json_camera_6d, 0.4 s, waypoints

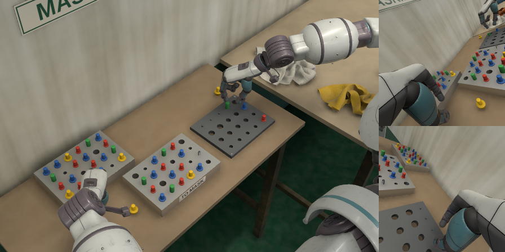R 155 -101 1638, -10 68 73, -98 -20 6, 11, tips 22 35 154, 23 80 155, 9 55 93. L -252 208 1302, -5 50 86, 12 86 -50, 11, tips 21 -36 153, 23 -80 155, 9 -54 93. Base. Camera 2031, 1 -69 -72
{"right": {"position": [0.155, -0.101, 1.638], "rotation": [-0.190, 0.702, -0.686, -0.977, -0.204, 0.062], "gripper": 0.011, "thumb": [0.022, 0.035, 0.154], "index": [0.023, 0.080, 0.155], "middle": [0.009, 0.055, 0.093]}, "left": {"position": [-0.252, 0.208, 1.302], "rotation": [0.991, -0.083, 0.103, 0.123, 0.859, -0.497], "gripper": 0.011, "thumb": [0.021, -0.036, 0.153], "index": [0.023, -0.080, 0.155], "middle": [0.009, -0.054, 0.093]}, "base": [0.000, 0.000, 0.000]}

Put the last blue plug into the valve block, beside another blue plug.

{"right": {"position": [0.206, -0.103, 1.694], "rotation": [-0.191, 0.701, -0.688, -0.979, -0.190, 0.077], "gripper": 0.011, "thumb": [0.022, 0.035, 0.154], "index": [0.023, 0.079, 0.155], "middle": [0.009, 0.055, 0.093]}, "left": {"position": [-0.252, 0.208, 1.302], "rotation": [0.991, -0.083, 0.103, 0.123, 0.858, -0.498], "gripper": 0.011, "thumb": [0.021, -0.036, 0.153], "index": [0.023, -0.080, 0.154], "middle": [0.008, -0.054, 0.093]}, "base": [0.000, 0.000, 0.000]}
